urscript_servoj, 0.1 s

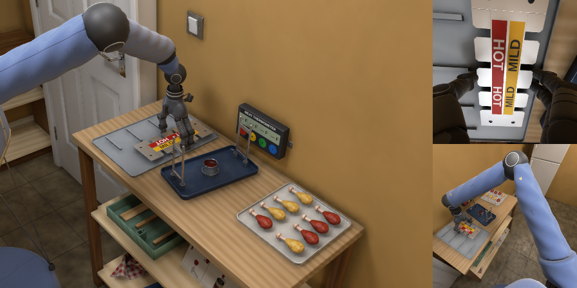R joints 122 2 -128 95 -51 28 -124, 754 115 25, 0 -1 -100, 60 -80 1, 106, tips 0 -65 177, 15 64 178, -15 64 178. Torso joints 575. Base. Camera 699 -1428 1103, 11 81 -58, 99 -9 6
servoj([2.1231, 0.0276, -2.2337, 1.6663, -0.8904, 0.4872, -2.1688])
rq_move(78)
set_thumb([0.000, -0.065, 0.177])
set_index([0.015, 0.064, 0.178])
set_middle([-0.015, 0.064, 0.178])
set_torso([0.575])
set_base([0.000, 0.000, 0.0000])

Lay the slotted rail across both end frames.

servoj([2.1248, 0.0274, -2.2336, 1.6657, -0.8913, 0.4890, -2.1694])
rq_move(103)
set_thumb([0.000, -0.037, 0.176])
set_index([0.015, 0.042, 0.178])
set_middle([-0.015, 0.042, 0.178])
